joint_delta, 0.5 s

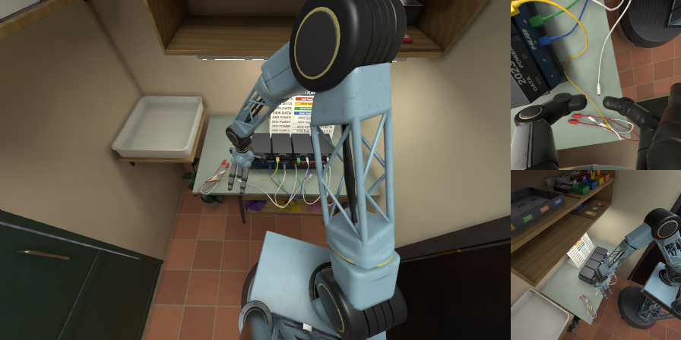R joints -33 35 15 115 -22 32 -111, 480 413 134, 4 -3 -100, -100 6 -4, 24, tips 0 -26 158, 30 124 158, 0 21 160, -30 124 157. Torso joints 600. Base. Camera 7 224 899, 53 16 -83, 28 -96 0

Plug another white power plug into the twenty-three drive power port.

R486586503466482456473499t500502501i500501499m500501501r500501500 B500500500
